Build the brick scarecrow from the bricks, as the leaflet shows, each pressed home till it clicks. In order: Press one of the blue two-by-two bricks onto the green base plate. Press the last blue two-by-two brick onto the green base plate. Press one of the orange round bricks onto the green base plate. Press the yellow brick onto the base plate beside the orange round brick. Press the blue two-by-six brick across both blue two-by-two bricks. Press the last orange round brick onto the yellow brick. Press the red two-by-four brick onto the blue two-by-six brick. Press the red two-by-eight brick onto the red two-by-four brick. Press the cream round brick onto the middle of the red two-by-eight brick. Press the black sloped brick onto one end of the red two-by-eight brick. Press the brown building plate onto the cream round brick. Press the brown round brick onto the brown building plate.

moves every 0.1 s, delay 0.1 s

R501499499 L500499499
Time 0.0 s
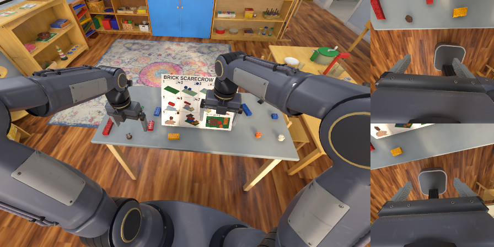C552 R532616345500600500598500480110e558535274 L448627347500600500598500480110e430534278

B503502501
B510506504
B519512508
R499501501 L500501501 B529518512
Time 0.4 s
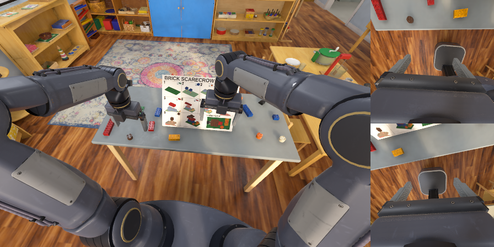C551 R532616346500600500598500480110e558535274 L447626347500600500598500480110e430534278

B537523515
B545528518
B550532520
B555535522
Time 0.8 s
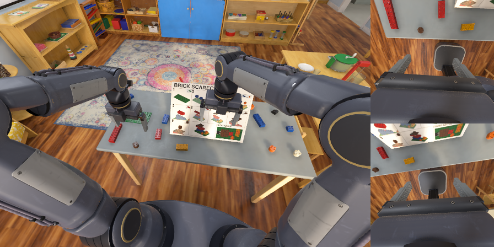C551 R532616345500600500598500480110e559535271 L447627347500600500598500480110e431534276

B557537524
B557536524
B557536523
B554534522
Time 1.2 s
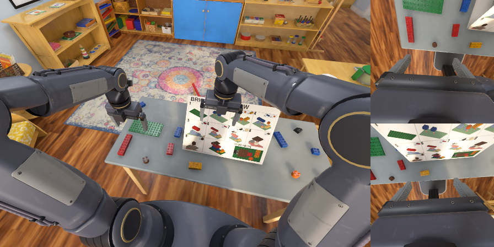C552 R533616345500600500598500480110e559535270 L448627347500600500598500480110e432534275

B550533521
B544528518
B537523515
B528517512
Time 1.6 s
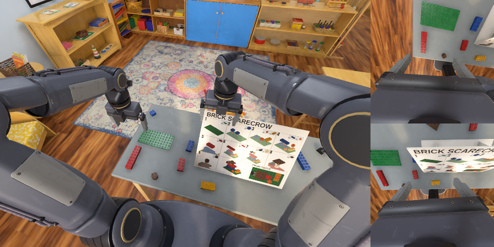C552 R533616345500600500598500480110e559534271 L448627346500600500598500480110e431534276

B518511508
B508505503
hold
R501499498
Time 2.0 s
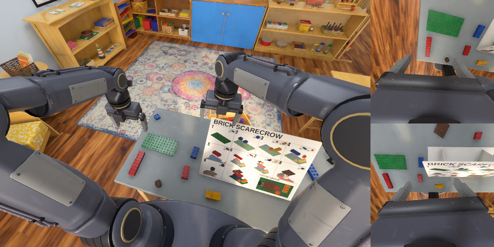C552 R533616344500600500598500480110e558534273 L448627346500600500598500480110e430534277

hold
hold
hold
hold
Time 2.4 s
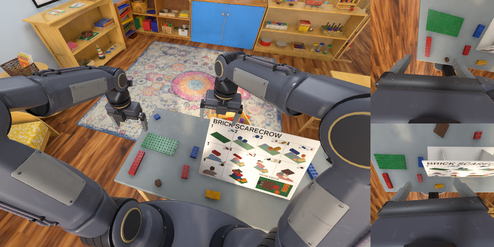C552 R532616345500600500598500480110e558535274 L448627347500600500598500480110e430534278

R513499503 L502505507500502500460
R528498507 L503512516500505500460
R542498512 L505521528500508500460
R549497514 L505527536500511500500
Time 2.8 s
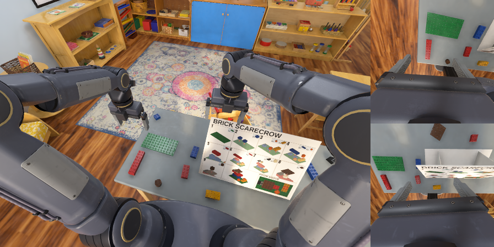C552 R540616347500600500598500480110e560535275 L448630352500600499597500475102e431535283

R552497515 L506529540501512500460
R553497515501500500500 L506530540501512500465
R554497515 L506531541501512500500
R553497515 L506530542501513500500
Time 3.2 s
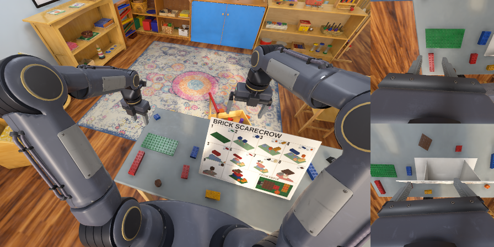C552 R562615354500600500598500480110e566537277 L451643368500600499591499459046e434541302

R553497515 L506530542501513500500
R552497515 L506530541501512500500
R551497515 L506530540501512500500
R552497515 L506530541501512500500
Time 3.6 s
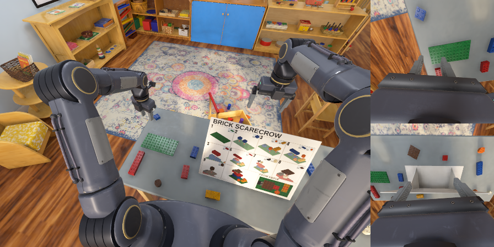C552 R584613361500600500598500480110e572541283 L453657386500600499582499443045e437554320

R551497514 L506530541501512500500
R549497513 L505531541501512500500
R539498511 L506530539501512500500
R528498508 L505529535501511500500
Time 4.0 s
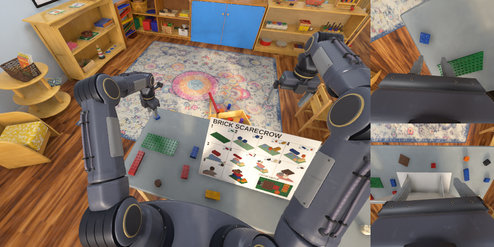C552 R605613367500600500598500480110e579548291 L455670404500600499571499429045e441572334

R516498503 L503526526501509500500
L502522515501506500500
L501515506501503500500
R499499499 L500512501
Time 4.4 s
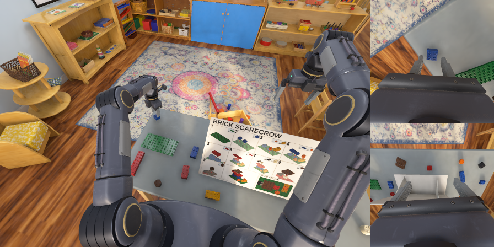C552 R610612368500600500598500480110e582553294 L457681413500600500562500421045e445589342

L500506499
hold
L500499499
hold
hold
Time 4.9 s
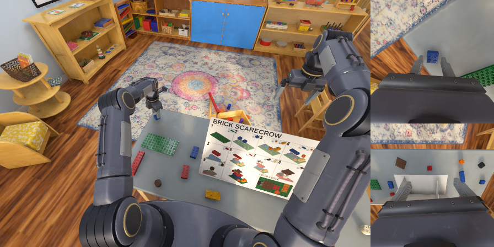C552 R610612368500600500598500480110e582553294 L457683414500600500562500421045e445591343

hold
R500499498 L500498498
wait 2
R499499498
hold
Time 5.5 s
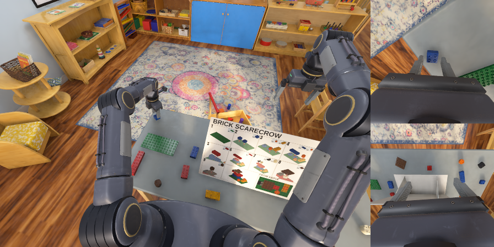C552 R610612368500600500598500480110e582553294 L457683414500600500562500421045e445591343

hold
R500499499 L500506498
L500513498500500501500
L499515498
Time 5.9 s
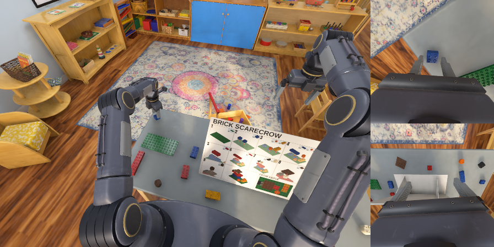C552 R610612368500600500598500480110e582552294 L457684414500600500562500421045e445591343

L500511499
hold
hold
L499499499
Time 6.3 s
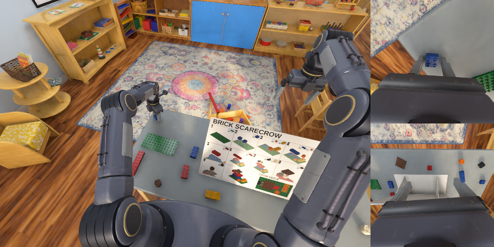C552 R610612368500600500598500480110e582552294 L457689413499600500562500421045e446594344

L500499499500500500471
hold
L500499499
hold
hold
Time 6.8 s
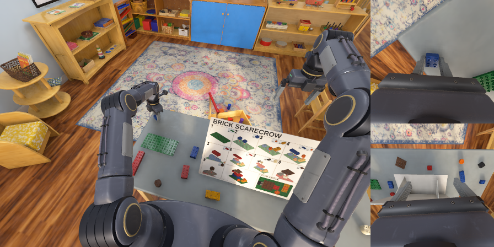C552 R610612368500600500598500480110e582552294 L457689413499600500562500421031e446594344

hold
L500495499
L500487499
L499480491500497500500
L498478477500490500500
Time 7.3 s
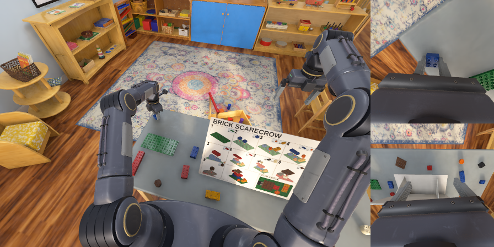C552 R610612368500600500598500480110e582552294 L457687413499600500562500421031e446593344

L495482463500485500500
L494489453500482500500
L493494448500481499500
L493497447499481499500
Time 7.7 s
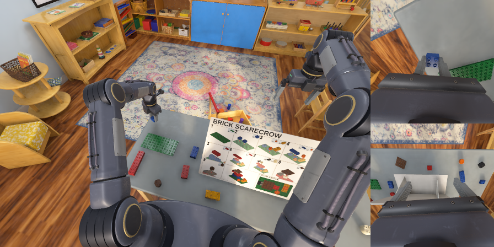C552 R610612368500600500598500480110e582552294 L455680400499600501576501435031e442576337

L493498448499481500500
L494499449499482500500
L495502456500484500500
L496508469500489500500
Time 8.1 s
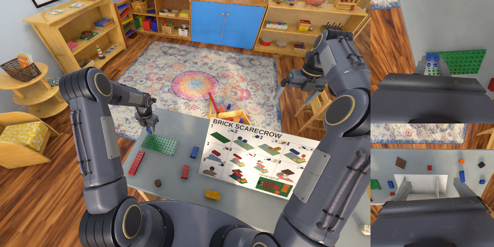C552 R610612368500600500598500480110e582552294 L452679379500600500591500458031e439562328

L498511483499493500500
L499511493
L499509498
L500506499
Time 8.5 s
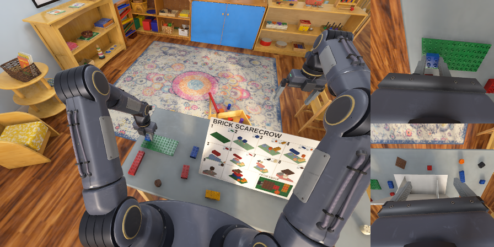C552 R610612368500600500598500480110e582553294 L451683370500600500595500469031e440560326

L500503500
L500501499
hold
hold
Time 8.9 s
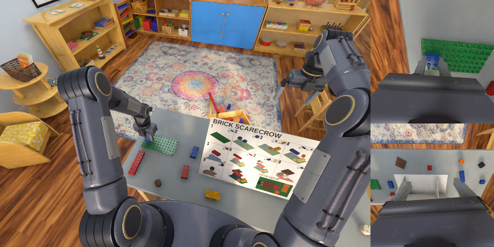C552 R610612368500600500598500480110e582552294 L451685370500600500595500469031e440561328

hold
L500502499
L500505499
L500505499
L500503500
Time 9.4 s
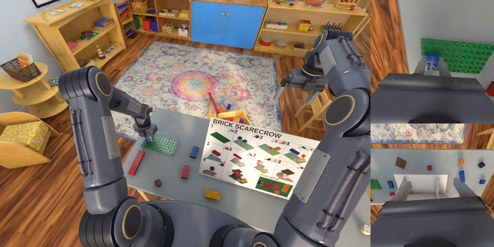C552 R610612368500600500598500480110e582552294 L451686370500600499595500468031e440562328

L500507499
L500511499
L500512498
L500510498499500501500
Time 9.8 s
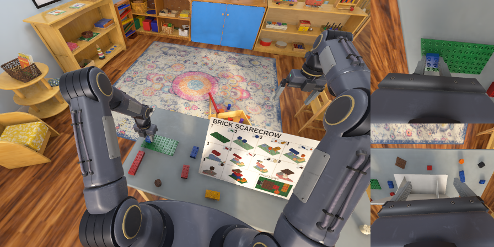C551 R610612369500600500598500480110e582553295 L451687371500600501595500468031e440563329

hold
hold
L500503498
L500500499500500500511
L500499499
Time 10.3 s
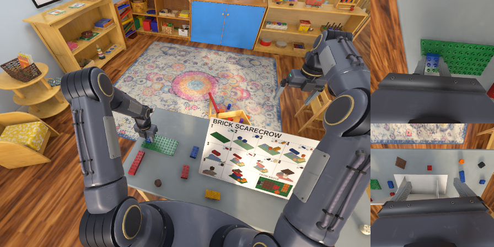C552 R610612369500600500598500480110e582553295 L451688370500600500595500469031e441563329

hold
hold
R501500498500500500460 L500497499
R509505495500500500460 L500489499
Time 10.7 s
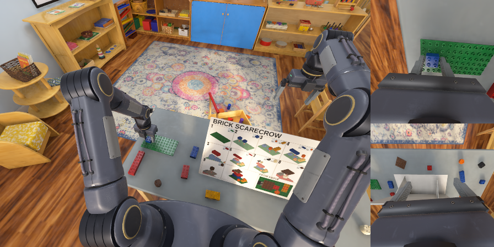C552 R610612368500600500598500480110e582552294 L451687370500600500595500469042e441563329

R519512490500501500460 L498479498
R530519483 L490470491500499500500
R538524479500501500460 L479467483500498500503
R543527477500501500465 L468468476500498500500
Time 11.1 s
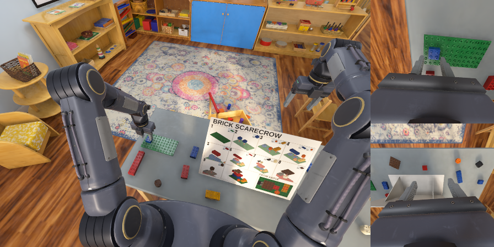C552 R619618363500600500598500479073e585553293 L448678368500600500595500469042e439557324

R545529477 L461471470500498500500
R543528478501501500500 L460474468500497500500
R543528477500502500500 L459473468500497500500
R543527476500502499500 L459473468499497500500
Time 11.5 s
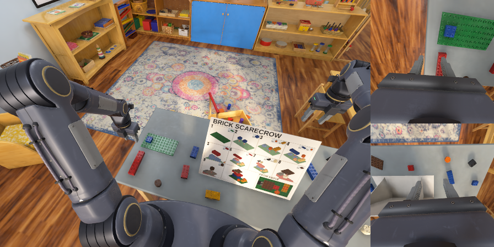C552 R638630354499600500597501477049e594556290 L432666356500600501596500473045e430547309

R542528475 L458473468499497500500
R540528474500501500500 L459474469500497500500
R540528472 L459474469500497500500
R538528470500501500500 L460474469500497500500
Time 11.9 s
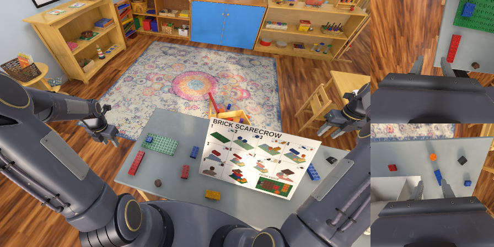C552 R656642344499600500597501475045e603562289 L415655343500600501597500477045e425540292

R538528468501502499500 L460475470500497500500
R536528467 L468482475
R535528466500501499500 L476489482499498501500
R534528465500501500500 L487497490
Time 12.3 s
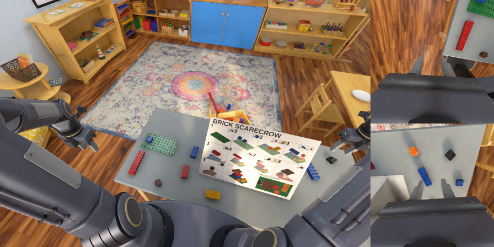C552 R673656329500600500596500473045e614570285 L399646332500600501598500481045e425536278

R534528463500501500500 L495503496
R533527464500501499500 L500504499
R533528464500502499500
R531528465
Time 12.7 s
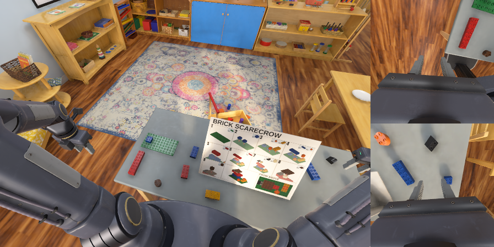C552 R686667316500600500596500472045e621577281 L398646331499600500598501481045e425536278

R529527467500501500500
R522525475500501500500
R513522485
R505517494
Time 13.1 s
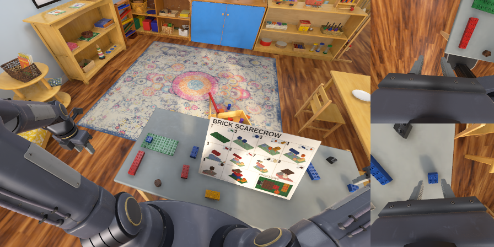C552 R696678304499600500595501470045e629590276 L398646331499600500598501481045e425536278

R501512498
R499507499
hold
hold
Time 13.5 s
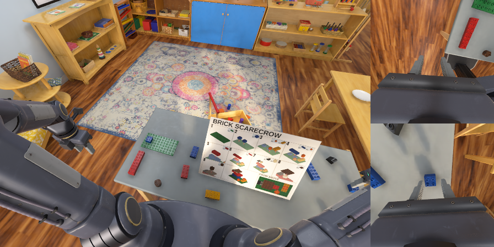C552 R697683303500600500595500470045e630595275 L398646331499600500598501481045e425536278

hold
hold
hold
L498501500
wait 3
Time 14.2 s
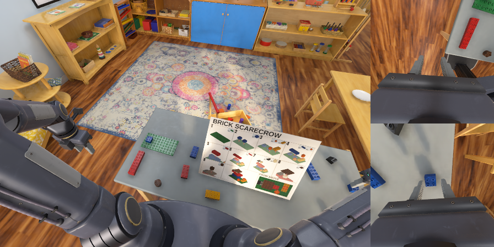C552 R697683303500600500595500470045e630595275 L398647331499600500598501481045e425536279

R497501499
R495503500
R496506500
R499508500
R499510499
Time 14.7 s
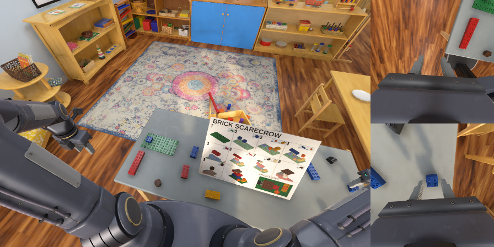C552 R696685303500600500595500470045e630594276 L398647331499600500598501481045e425536279

R500510499
R499506499
hold
hold
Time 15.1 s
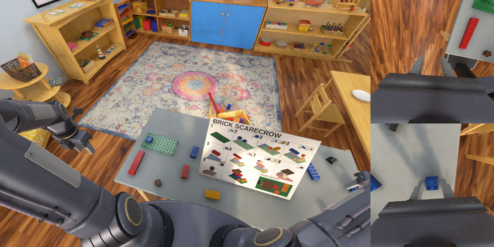C552 R696689303499600500595500470045e631597276 L398647331499600500598501481045e424536279

R500499500500500500471
hold
hold
hold
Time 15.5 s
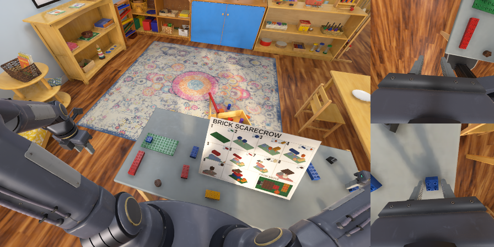C552 R696689303500600500595500470045e631597276 L398647331499600500598501481045e425536279

R499499499
hold
hold
hold
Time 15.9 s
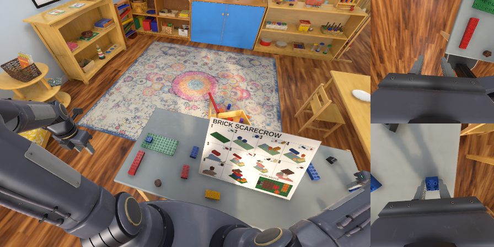C552 R696689303500600500595500470031e631597276 L398647331499600500598501481045e425536279

R499497499
R499490499
R498482499
R486475497
R471472494e482449499
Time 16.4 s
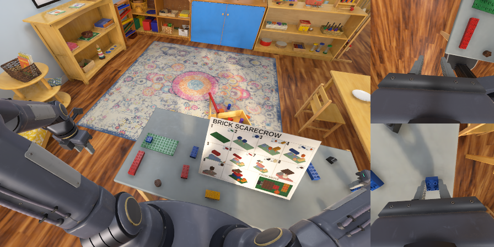C552 R696685303500600500595500470030e630594276 L398647331499600500598501481045e424536279

R456472491e475439498
R449478489500500500500 L499500499
R444482489
R444483489
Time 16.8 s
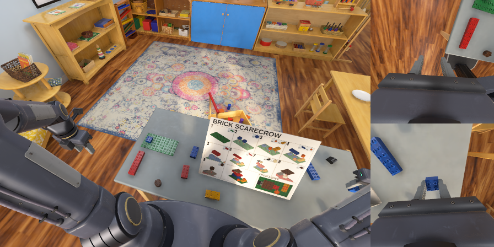C552 R677674300501600501595500470030e618566273 L398647331499600500598501481045e425536279

R445483489
R444483488
R444484490
R442485492
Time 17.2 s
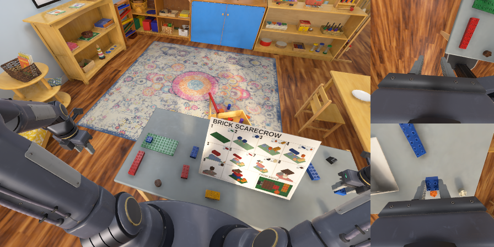C552 R657668296501600501595500470030e609553269 L398647331499600500598501481045e425536279

R442487495
R443488497
R442489499
R442490501
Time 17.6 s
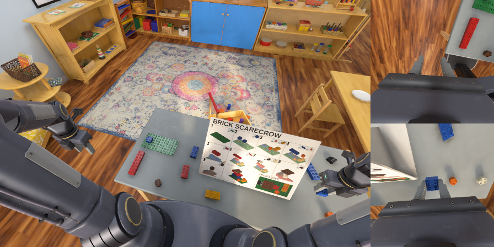C552 R633662294501600501595500470030e597542262 L398647331499600500598501481045e425536279

R442492504
R442493506500501501500
R442494508
R443495509
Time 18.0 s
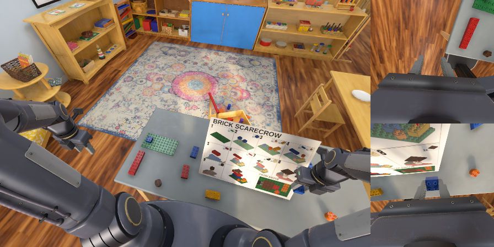C552 R609659296500600500595500470030e588536256 L398647331499600500598501481045e425536279

R443496510
R443497512
R445498513
R444499514
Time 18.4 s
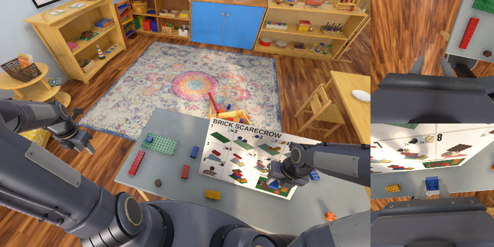C552 R585657301500600500595500469030e582534256 L398647331499600500598501481045e425536279

R444500515
R444501517
R446501518
R446502519
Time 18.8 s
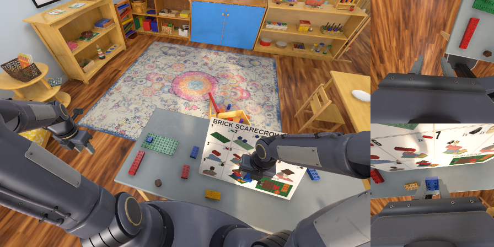C552 R562657307501600500595500469030e574534265 L398647331499600500598501481045e425536279

R446502520
R446503520
R447504521
R448505522
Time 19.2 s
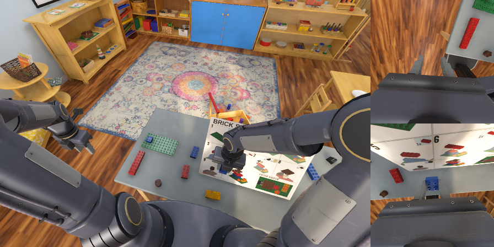C552 R539658316500600500595500469030e561536276 L398647331499600500598501481045e425536279

R448506524
R449507525
R450508526
R451509528
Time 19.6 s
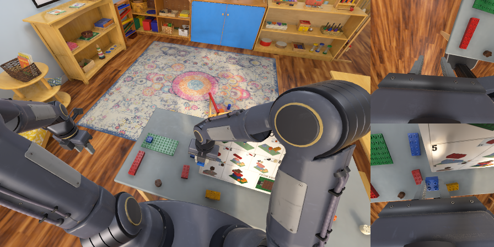C552 R517661326500600500595500469030e546541286 L398647331499600500598501481045e425536279

R453511529
R454512532
R456514534
R457516535
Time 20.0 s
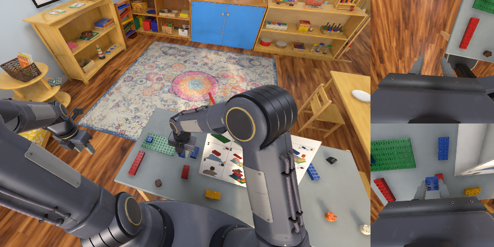C552 R497666339500600500595500469030e532552296 L398647331499600500598501481045e425536279

R459517536
R460516536501501500500
R462516535
R464517532
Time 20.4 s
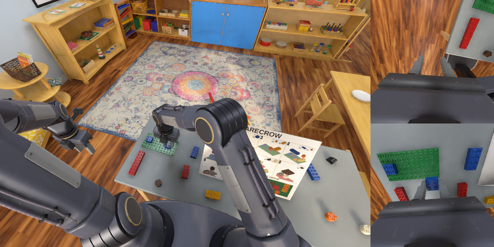C552 R479673354501600500595499469030e520569305 L398647331499600500598501481045e425536278

R475518523
R486517514
R494514506
R499511502
